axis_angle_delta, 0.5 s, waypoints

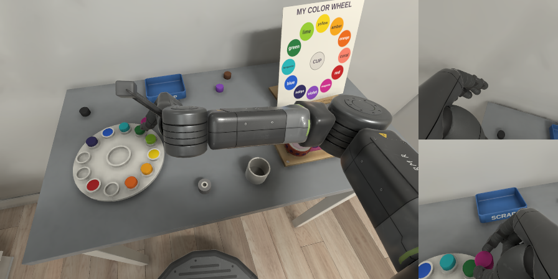R 484 123 70, 19 64 -74, 96 -29 0, 10, tips 16 28 124, 16 61 125, 7 45 63, -10 42 56, -22 42 51. L 456 375 298, 45 -55 -70, -77 -64 0, 96, tips 15 12 123, 21 -106 124, 4 -106 125, -13 -107 122, -28 -104 102. Base. Camera 150 -3 456, 57 -5 -82, -7 -100 1

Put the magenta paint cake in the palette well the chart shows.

right position: -7.2 10.5 -0.9; rotation: 0.00 0.01 1.00 18.6; gripper: 0.0; thumb: 0.1 1.4 -0.4; index: 0.2 -1.3 -0.4; middle: 0.0 0.0 0.0; ring: -0.1 0.2 -0.1; little: 0.0 0.0 0.0
left position: 0.0 0.0 0.0
